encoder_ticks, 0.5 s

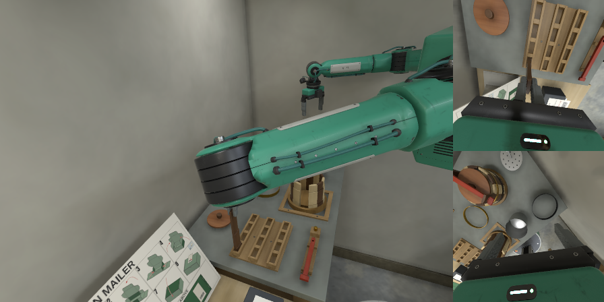R joints 78 49 -81 85 -99 89 -132, 662 -346 342, 0 -1 -100, -22 -97 1, 110. L joints 77 59 -105 98 -101 65 -28, 554 372 196, 0 0 -100, -94 -34 0, 10. Torso joints 917. Base. Camera 26 809 770, 69 -58 -44, -68 -72 -11
2932,2608,1129,3011,926,3063,544,110,2927,2718,856,3160,902,2793,1731,10,917,0,0,2048

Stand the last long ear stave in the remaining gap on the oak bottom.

2932,2608,1129,3011,926,3062,544,110,2981,2737,862,3211,925,2843,1726,0,917,0,0,2048
